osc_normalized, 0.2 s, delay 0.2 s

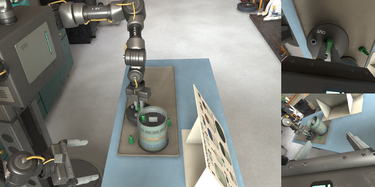R 448 -322 239, 57 66 -49, 54 -75 -37, 110. L 486 146 65, 0 0 -100, 99 -17 0, 16. Camera 779 -793 901, -23 76 -60, 97 24 -6

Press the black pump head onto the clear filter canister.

[0.000, 0.000, 0.000, 0.000, 0.000, 0.000, -1.00, 0.009, -0.013, 0.314, -0.002, -0.001, 0.130, 0.99]
